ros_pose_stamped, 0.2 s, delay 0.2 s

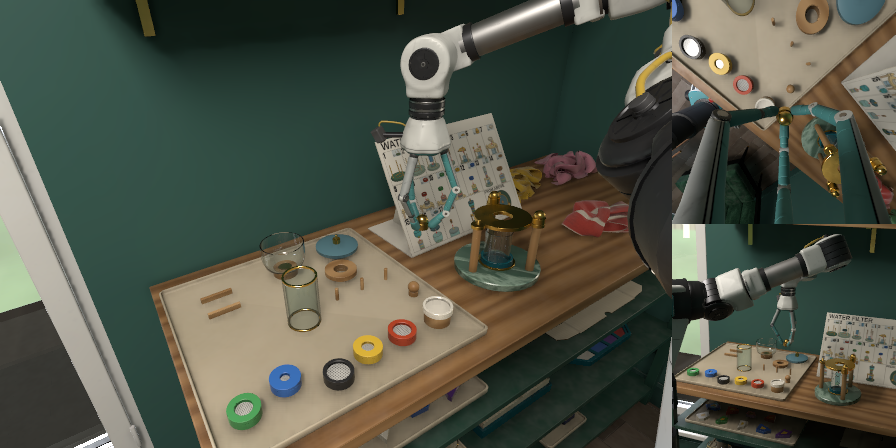R 268 -559 195, 1 0 -100, -45 -89 0, 21, tips 0 -15 199, 15 9 199, -15 10 199. Base. Camera 197 157 575, 28 -84 -47, -96 -29 -6
pose: {position: {x: 0.2676, y: -0.5592, z: 0.1949}, orientation: {x: -0.973, y: 0.233, z: -0.002, w: 0.002}}
gripper: {position: 0.0212}
thumb: {thumb_x: 0.0000, thumb_y: -0.0153, thumb_z: 0.1985}
index: {index_x: 0.0149, index_y: 0.0093, index_z: 0.1987}
middle: {middle_x: -0.0154, middle_y: 0.0095, middle_z: 0.1991}
base: {forward: 0.0000, left: 0.0000, turn_left: 0.000}

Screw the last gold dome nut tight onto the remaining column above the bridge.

pose: {position: {x: 0.1993, y: -0.6304, z: 0.2141}, orientation: {x: -0.998, y: 0.066, z: 0.002, w: 0.002}}
gripper: {position: 0.0062}
thumb: {thumb_x: 0.0000, thumb_y: -0.0056, thumb_z: 0.1954}
index: {index_x: 0.0019, index_y: 0.0014, index_z: 0.1941}
middle: {middle_x: -0.0019, middle_y: 0.0008, middle_z: 0.1945}
base: {forward: 0.0000, left: 0.0001, turn_left: 0.000}
